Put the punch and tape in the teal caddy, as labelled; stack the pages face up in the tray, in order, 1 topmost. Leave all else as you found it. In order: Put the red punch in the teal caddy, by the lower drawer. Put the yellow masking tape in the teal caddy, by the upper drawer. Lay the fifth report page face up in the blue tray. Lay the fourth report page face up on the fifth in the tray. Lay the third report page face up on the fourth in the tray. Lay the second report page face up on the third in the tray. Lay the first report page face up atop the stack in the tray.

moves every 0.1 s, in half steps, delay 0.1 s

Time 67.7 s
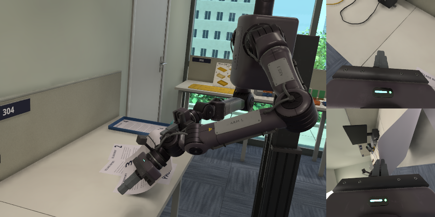C514 R505589526426536443528593522002e605575625 L479620463431569477468500595000e593541447

R445412534502508498500 L506504585500518502500
R444418547503510496500e469502482 L509506603500520502500
R446428561501508496500e473502491 L508504607500520502500
R451446578500506498500e480502508 L508504607500522502500
R454462591502506498500e488500518 L508504607500522500500
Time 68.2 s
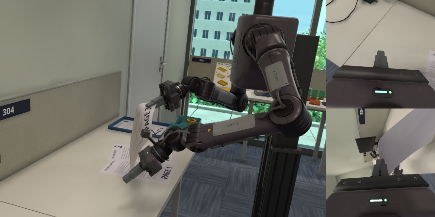C514 R490568540423539449533592521002e598576624 L481621490427568490486500599000e590548451

R461478600e500498520 L508504607500522500500
R464488603e505498519 L508506607502522502500
R468496604500500498500e501498516 L508506607502522502500
R468496604e491498517 L508506607500522502500
R468498604500502498500e480498519 L509506605500522502500
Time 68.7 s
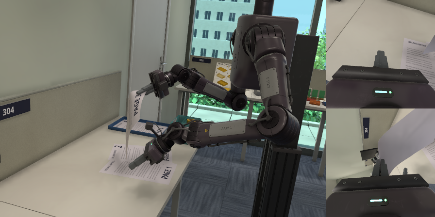C514 R479565569423540451534592522002e598575629 L482623519426567505506500600000e586557460

R468500606e473498525 L509506605500522500500
R470498606e467494534 L508504607500522500500
R470496606e462490542 L510504608502522502500
R468498604502500498500e461488544 L511504606502520502500
R468498604e461484546 L511506606500520502500
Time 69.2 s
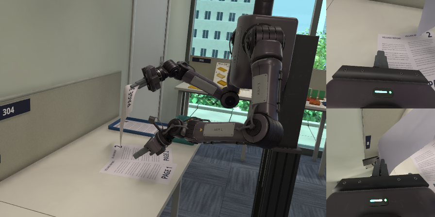C514 R470565598423542452535591522002e590574639 L484625549428566520526499596000e581566472

R470498604e462482548 L511504606500522502500
R470498604500502498500e464480548 L511504606502522500500
R468496604e464476548 L511506606502522500500
R469496602e463472546 L511506604500522500500
R469498602502500498500e463470546 L511506604500522502500e456508551
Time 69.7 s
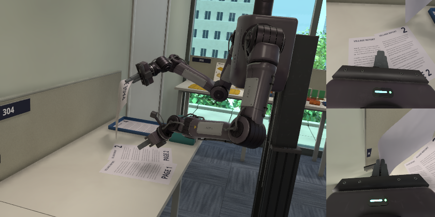C514 R460565627423543453537591522002e581568652 L486627578433566535546500589000e574571487

R468498604e463466546 L511504602502522502500e452504552
R468496604e463462544 L510504600502520500500
R469496602502502498500e461458544 L509504591500518500500e465500556
R469496600e459454543 L508502554500512500500e472498531
R469496600e456448541 Le488498508
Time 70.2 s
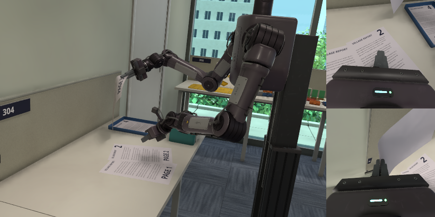C514 R451564656423544454538590523002e571557664 L488629603439565545560500580000e563572500

R472496596 L503498496
R473496589502502498500
R477496579
R479498569500502498500
R482498562
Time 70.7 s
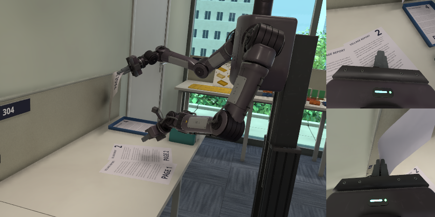C514 R442564682423545454539589523002e559540673 L488629603439565546560500580000e563572500

R487502559502502498500
R505522548505500495500
R526542535506498489500
R550546517507496487500
R568534505508496489500e545550509
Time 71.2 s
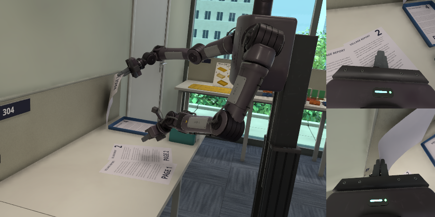C514 R446571693427551455544586527002e553527677 L488629603439565546560500580000e563572500

R586530498508496489500
R596526496508496487500
R594532497508496487500e579526525
R583546503507496487500e576500531
R571558509506498489500e564490528
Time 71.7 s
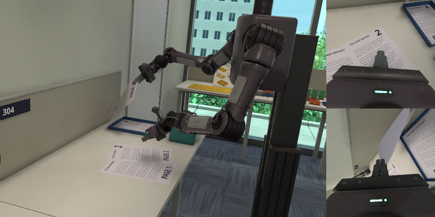C514 R469582694435563457552578535002e575539683 L489628603439565546560500580000e563572500

R561566513506502491500e557490523
R556568515503504493500e548492517
R558568517503504494500
R558566517
R556566515502504498500
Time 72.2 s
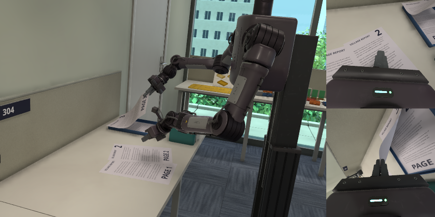C514 R485601699438568461557573536002e589539686 L488629603439565546560500580000e563572500

R552566514
R546564513500504500500
R542562514500506500500
R541562512500506500500
R539558511500504500500
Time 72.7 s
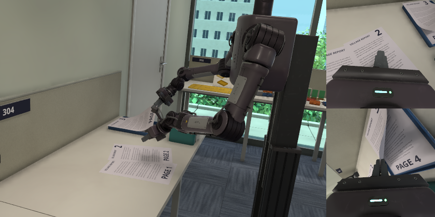C514 R497619704436568464559573533002e595543684 L488629603439565546560500580000e563572500

R537552511500504500500
R533546510502504502500
R533544508502504502500
R531538508500504500500
R527534507500504500500
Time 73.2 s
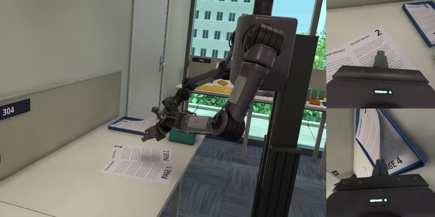C514 R506633707434567466559574531002e594546682 L488629603439565546560500580000e563572500

R519526506500504500500
R512512500
hold
R503498496
hold
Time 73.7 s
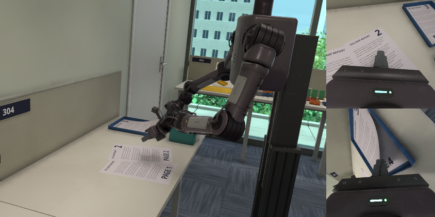C514 R508637708434567467560574530002e593546681 L488629603439565546560500580000e563572500

hold
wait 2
R503496496
R503494494 L503498496
R503492493 L503498494
hold
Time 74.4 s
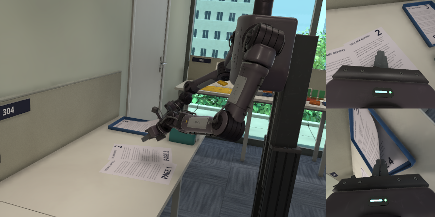C514 R508637708434567467560574530002e594547681 L489629603439565546560500580000e563572500

R503496496
hold
hold
R503496496500500500520
R503496496
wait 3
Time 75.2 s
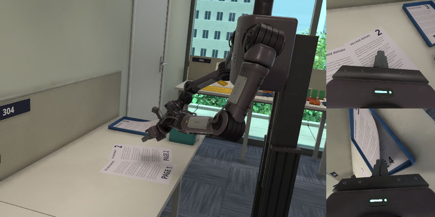C514 R509636708434567467560574530002e594547681 L489629603439565546560500580000e563572499

hold
hold
hold
R510488502 L498508500
R527472509 L493524505
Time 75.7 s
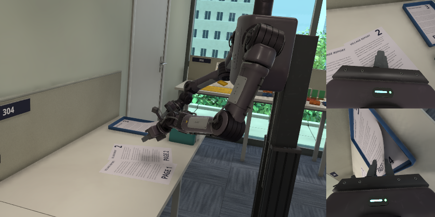C514 R509636708434567467560574530022e595546682 L488629603439565546560500580000e563572500

R544456516e545486509 L490538510
R555444521 L488548512
R554434504500500502538 L488548510
R541422475497500504500 L493540505
R532418449497498504500 L496532501
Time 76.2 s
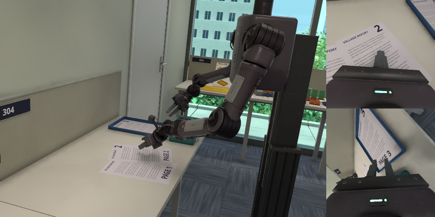C514 R521620710433566467560575529024e615541683 L485642606439565546560500580000e561572508

R527418432497498506500e580504466 L498528498
R529428420497498507500 L515520495500502500500
R539440414497498507500 L543508490500506500500
R548458409494498509500 L565506480500510500500
R554476406492498511500 L573506477498512500500e532508457
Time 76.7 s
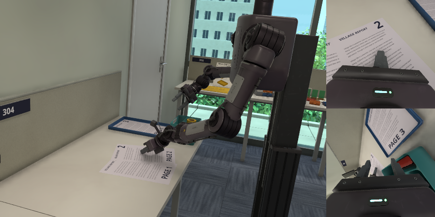C514 R531603689430562464555579528060e637543669 L492645604441564549563500577000e563572505

R557488405494496511500 L575506480498512498500
R558494407494496511500 L575506480498510498500
R560500410494498511500e552502416 L573506479498510500500
R564506410494498511500e541512402 L573506479498512500500
R564512410494496511500e534506405 L573506479498512498500
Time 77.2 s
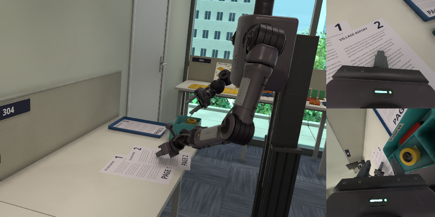C514 R548602664425552459546585525060e653545645 L511645600446564555571500570000e571573494

R563520412494496509500 L571506479498510498500
R565528417494496509500 L556496484498508498500
R565536423494498509500e516494428 L530478491
R563544426494498509500e506502434 L498456489500498500500
R561550426494496511500e504496458 L475446473500490500500
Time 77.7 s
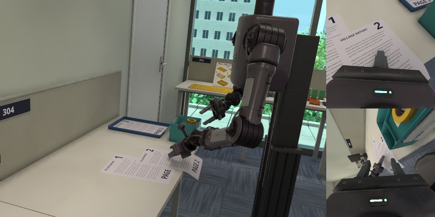C514 R565611642422543455537590521060e660542624 L521640596449565557574500567000e574571486

R558558430494496509500 L458454453498484498500
R551566434495498507500 L444468441498478498500
R540574436497498506500 L434480431498474498500
R526582440497498506500 L432484428498474498500
R508588447 L432484428496474497500e499492482
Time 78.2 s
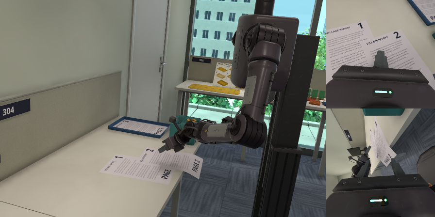C514 R578630624420534452529594518060e658545622 L506632580440567544559499581000e573568478

R492590456 L434482431496474497500e501494486
R487582463 L442484438498476498500
R487564471 L454488451498482498500
R491542482 L470492466498488500500
R497518493 L485496481500494500500
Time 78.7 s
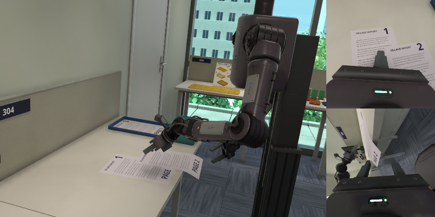C514 R575649615420534451529594518060e648556626 L491629565435569531543500590000e573566475

L495498493
hold
hold
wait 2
R500500500
R500502502 L502498502
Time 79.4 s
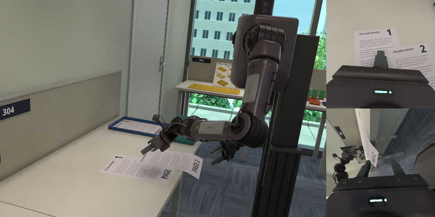C514 R575650615420535451530594518060e648556626 L491629564434569530542500591000e573566474

R500502502
hold
hold
R484500489
R465498479
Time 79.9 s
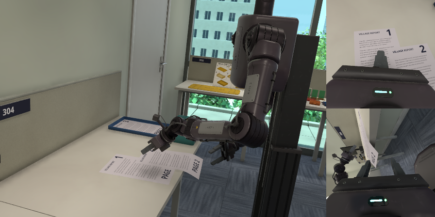C514 R573650614420535451530594518060e647557626 L491628565434569530542500591000e573566475

R454498473
R455498471e485514473
R453498471
R455498471500500500460
R462494475500500500460
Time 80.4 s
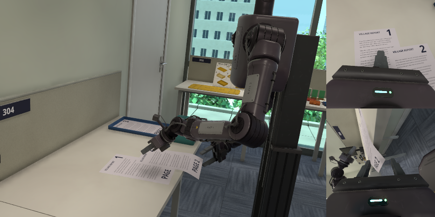C514 R560650607420535451530594518060e643560619 L490628565434569530542500591000e573566475

R467486480500500502460
R484478489500500500460
R496472497500500500473
R502480500
hold
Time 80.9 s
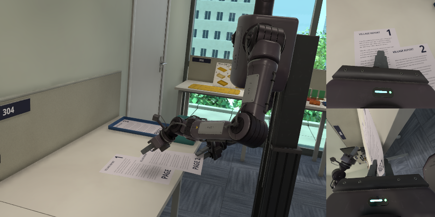C514 R555645604420534451529594518014e645558616 L491628565434569531542500591000e573566475

hold
R502500500500500500486
hold
hold
hold
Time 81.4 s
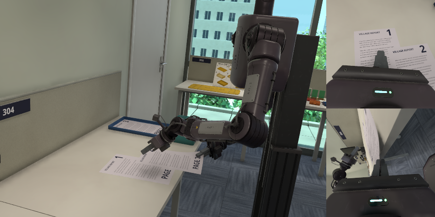C514 R555645604420534451529594518002e645558616 L491628565434569530542500591000e573566475

R500496498
R498474498
R496448497e522476472
R495428495e527468462
R493418493
R493424495
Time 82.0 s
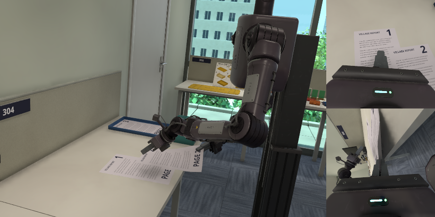C514 R554633603420535451530594518002e651551608 L491628565434569531542500591000e573566475

R494438497
R496464497
hold
hold
hold
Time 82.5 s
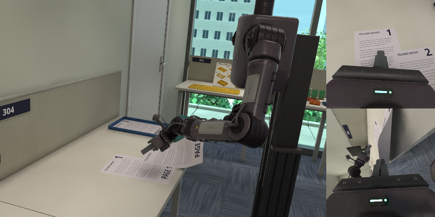C514 R553622602420535451530594518002e653548606 L491628564434569531542500591000e573566475

hold
R486478508
R469456514
R454438520e493506493
R443426524 L502500500
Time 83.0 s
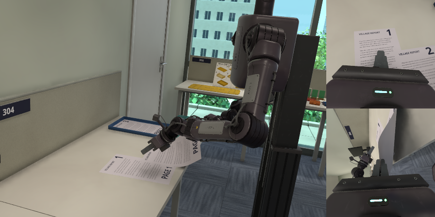C514 R546614605420534451530594518002e653548605 L491628565434569530542500591000e573566475

R438418527
R438416527
R436416527502502500500
R436416525e470534519
R435416522500504498500
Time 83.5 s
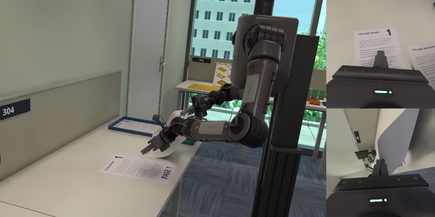C514 R528591612420535452530594518002e648555610 L491629565434569530542500591000e573566475

R433418522501504496500
R432422526
R428428535502502498500
R426440547503504496500
R422452557e399538593
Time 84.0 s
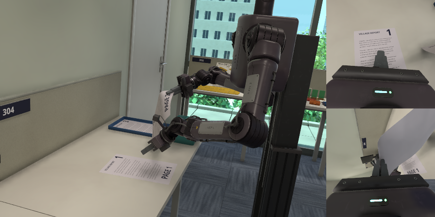C514 R508571621420539455534592519002e630568629 L491629565434569531542500591000e573566475

R423466563500500498500e398524589
R424476571502500498500e412500601
R427486576502500498500e427482604
R430492578500500498500
R430494580500500498500
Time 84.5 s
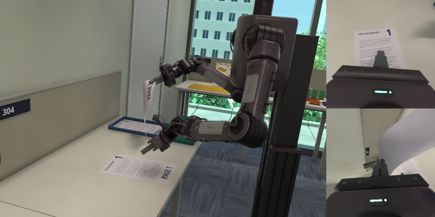C514 R487565641421541455536591520002e606568655 L491629565434569530542500591000e573566475

R428496578502500498500
R428496578502500498500
R431496576502500498500
R430496578502500498500
R430496578502500498500e418450535
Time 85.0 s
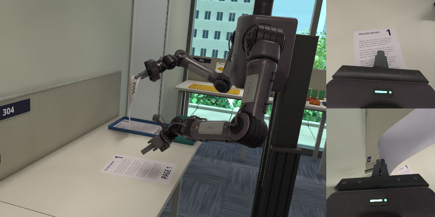C514 R466565664422543455537590521002e586558670 L491629565434569530542500591000e573566475

R431496575503500496500e417446529
R434496569
R444496561
R454496552
R459498547502500498500
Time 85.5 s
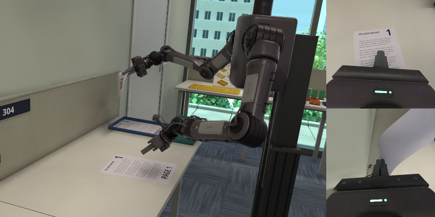C514 R448564682422544455538590522002e565542676 L491629565434569530542500591000e573566474

R463502546503500496500
R485522538503498493500
R513544531506498489500
R545546519508498487500
R575538504508496487500
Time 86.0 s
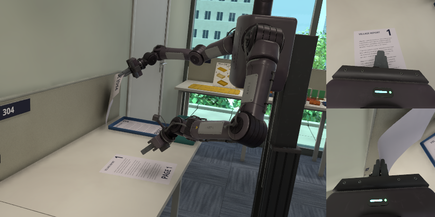C514 R447572693427552455544586527002e556529678 L490629565435569530542500591000e573566474

R594532497508494487500
R600528498508494487500
R591536501508496487500e578514527
R579550505506498489500e574494530
R568562509506500489500e555494521
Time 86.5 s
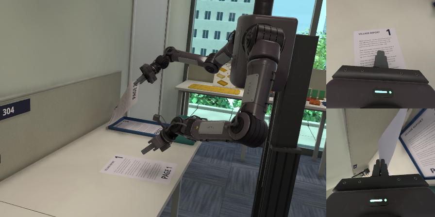C514 R471583694435563457552578535002e579537685 L491629565434569530542500591000e573566474

R561568513506502491500
R556568517503502494500
R556566519503504496500
R556566517
R556566515502504498500
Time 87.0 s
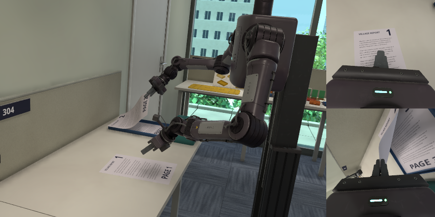C514 R486602699438568461557574536002e590539686 L491629565434569530542500591000e573566474

R552566514500506498500
R546562515
R540562514502504500500
R539562511502504500500
R537558511500506502500
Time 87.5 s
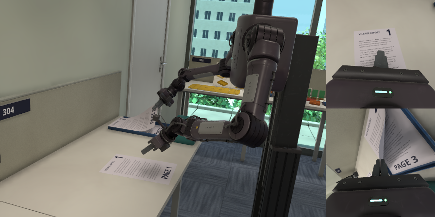C514 R499621704437568464559573534002e595543684 L491629565434569530542500591000e573566474

R535550511
R533544510500504500500
R531540510500504500500
R529538508500504500500
R527534507500504500500
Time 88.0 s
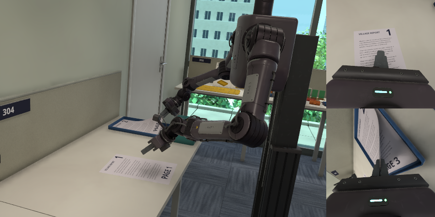C514 R507634707434567466560574531002e594546682 L491629565434569530542500591000e573566474

R517522505
R508508500
R505500497
hold
hold
hold
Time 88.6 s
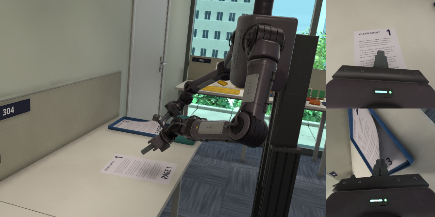C514 R509637708434567466560574530002e593546681 L491629565434569530542500591000e573566474

hold
R503496496
R503494494
hold
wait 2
R500498498500500502520
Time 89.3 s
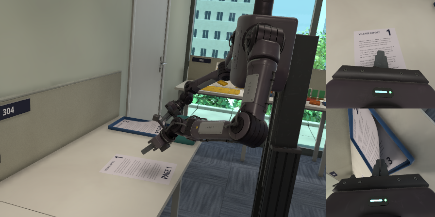C514 R509637708434567466560574530002e594546681 L491629565434569530542500591000e573566474

hold
hold
hold
hold
hold
hold
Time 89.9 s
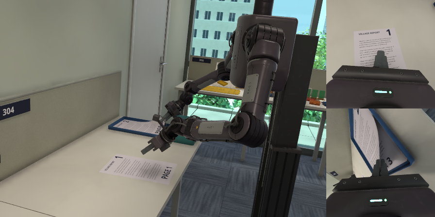C514 R509637708433567466559575530010e593546681 L491629565434569530542500591000e573566474

hold
R503496496
hold
R510490502 L500504498
R523474508 L494520501
